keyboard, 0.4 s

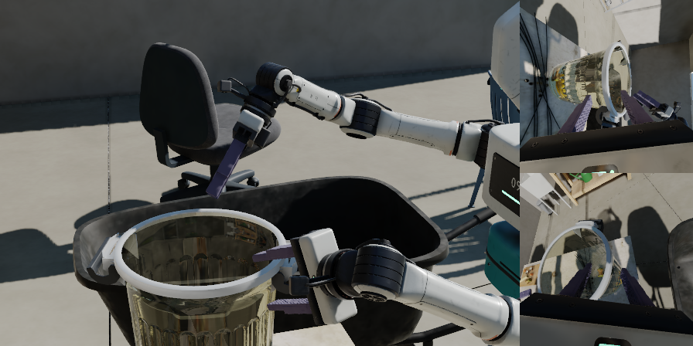R -95 593 1340, -48 77 -42, -4 45 89, 70. L 12 604 1007, -54 47 70, -29 -88 37, 70. Camera 998, 0 38 92, 100 1 0

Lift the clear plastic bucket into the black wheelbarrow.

R> a4 f7 s2 L> a4 f3 w4
